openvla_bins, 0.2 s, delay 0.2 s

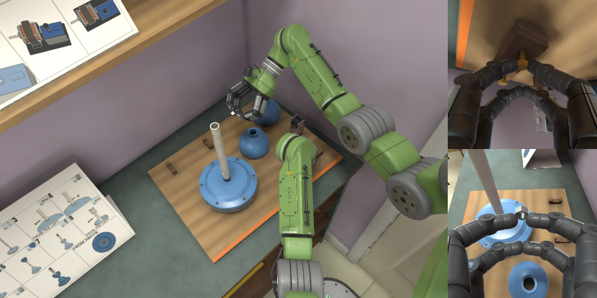R 37 -97 904, -58 77 26, -60 -62 51, 7, tips 18 -12 130, 18 12 131, -18 6 131, -18 -6 131. L 259 11 1018, 33 3 95, -91 -26 32, 7, tips 18 11 146, 18 -12 146, -18 -4 145, -18 6 145. Base. Camera 1786, -12 -56 -82

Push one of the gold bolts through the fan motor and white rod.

128 128 128 128 128 128 0 128 128 128 128 128 128 128 128 128 128 128 128 128 128 128 128 128 128 0 129 128 129 128 128 129 128 128 128 128 128 128 128 128 128
